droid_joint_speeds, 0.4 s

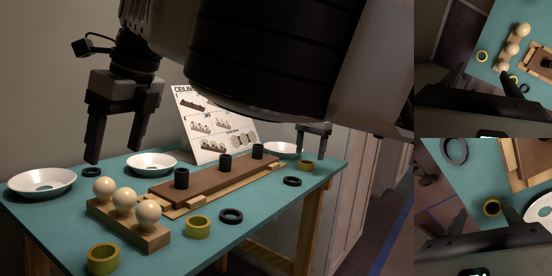R joints 74 54 -70 57 79 -91 -73, 523 -461 73, -1 1 -100, 96 -27 -1, 76. L joints 103 39 -94 70 -93 87 -139, 596 275 222, 26 7 -96, 17 -99 -3, 81. Torso joints 332. Base. Camera 207 555 367, 58 -78 -25, -79 -61 6

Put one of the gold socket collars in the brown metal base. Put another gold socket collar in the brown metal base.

[0.03, -0.23, -0.01, -0.62, -0.04, 0.13, -0.75, 0.34, -0.35, 0.11, -0.21, 0.25, -0.35, -0.59, 0.39, 0.30, 0.002, 0.000, 0.000, 0.000]
